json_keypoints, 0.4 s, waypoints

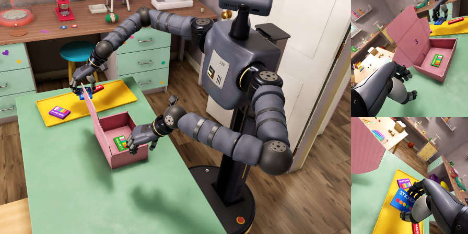R 597 -325 958, 1 0 -100, 99 -10 1, 52, tips 15 10 124, 21 78 125, 4 78 125, -13 77 121, -27 74 109. L 489 159 1024, -7 -12 -99, -85 53 0, 37, tips 15 -21 124, 21 -73 125, 4 -73 125, -13 -73 122, -28 -75 109. Base. Camera 780 917 1853, -36 -67 -64, -91 42 7
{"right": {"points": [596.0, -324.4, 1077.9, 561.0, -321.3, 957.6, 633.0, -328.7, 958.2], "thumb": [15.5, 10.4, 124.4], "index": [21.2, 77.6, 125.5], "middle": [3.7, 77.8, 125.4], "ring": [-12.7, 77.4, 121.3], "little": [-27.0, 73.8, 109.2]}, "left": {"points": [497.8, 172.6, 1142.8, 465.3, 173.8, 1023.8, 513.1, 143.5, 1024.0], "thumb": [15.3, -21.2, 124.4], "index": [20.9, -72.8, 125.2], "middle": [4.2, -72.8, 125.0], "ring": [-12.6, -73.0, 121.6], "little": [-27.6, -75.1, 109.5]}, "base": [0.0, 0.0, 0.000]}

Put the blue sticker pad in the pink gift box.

{"right": {"points": [520.2, -255.1, 1087.5, 491.6, -255.8, 967.5, 549.4, -255.0, 967.6], "thumb": [15.4, 22.8, 123.4], "index": [21.1, 69.6, 124.5], "middle": [3.8, 74.0, 124.9], "ring": [-12.6, 75.4, 121.0], "little": [-27.1, 73.6, 109.2]}, "left": {"points": [497.5, 172.3, 1142.9, 465.2, 173.5, 1024.0, 512.8, 143.4, 1024.1], "thumb": [15.4, -21.0, 124.4], "index": [20.9, -72.2, 125.3], "middle": [4.2, -72.7, 125.0], "ring": [-12.6, -73.0, 121.7], "little": [-27.7, -75.0, 109.5]}}
